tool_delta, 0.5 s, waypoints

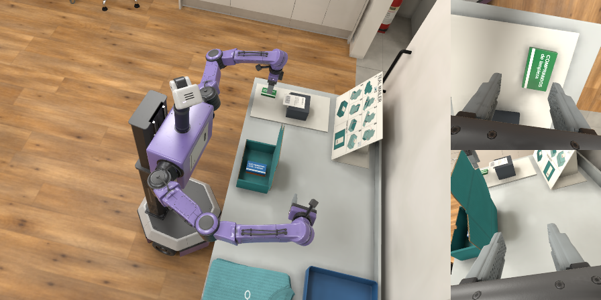R 406 1369 619, 26 51 82, 95 0 -31, 60. L 351 1538 1357, -1 100 -1, 25 2 97, 67. Base. Camera 1630, 6 85 52, 100 -7 0

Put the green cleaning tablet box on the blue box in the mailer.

R500500500 L502519511498500500500 B500500500
